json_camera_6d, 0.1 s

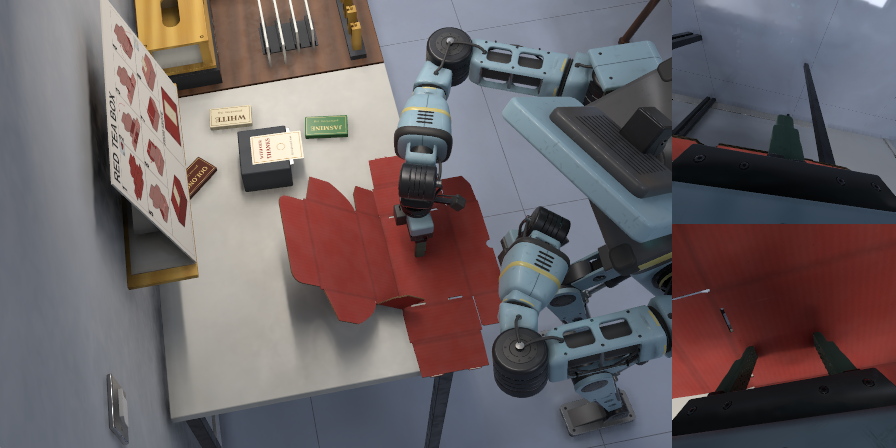R 170 23 1896, 5 51 86, 18 84 -51, 79. L 358 122 1883, -26 54 80, 19 84 -51, 0. Base. Camera 2468, -5 -51 -86
{"right": {"position": [0.170, 0.023, 1.896], "rotation": [0.982, -0.182, 0.052, 0.183, 0.843, -0.506], "gripper": 0.079}, "left": {"position": [0.358, 0.122, 1.883], "rotation": [0.946, -0.016, 0.324, 0.189, 0.840, -0.509], "gripper": 0.000}, "base": [0.000, 0.000, 0.000]}

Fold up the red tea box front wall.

{"right": {"position": [0.171, 0.027, 1.906], "rotation": [0.982, -0.183, 0.050, 0.183, 0.843, -0.506], "gripper": 0.079}, "left": {"position": [0.357, 0.122, 1.883], "rotation": [0.946, -0.017, 0.323, 0.188, 0.842, -0.506], "gripper": 0.000}, "base": [0.000, 0.000, 0.000]}
